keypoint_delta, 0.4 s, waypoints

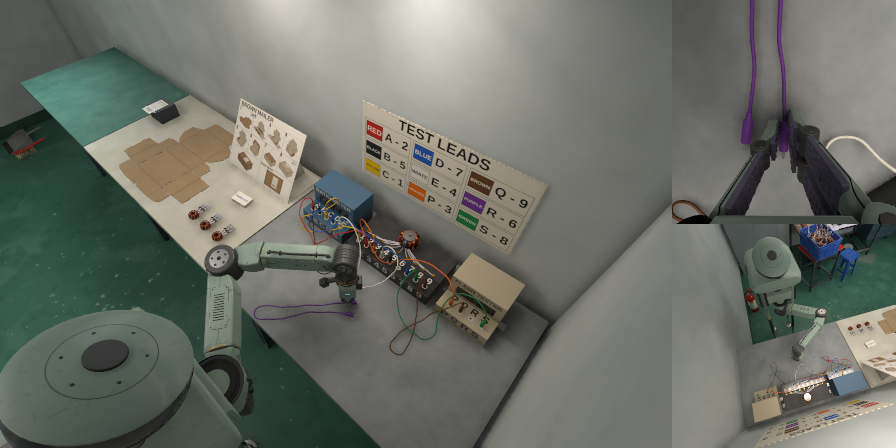R -9 1102 580, 0 100 0, -1 0 100, 10. Base. Camera 1122, -3 77 64, 100 4 0

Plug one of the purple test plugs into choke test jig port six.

R491450470516496577525485554 B500500500
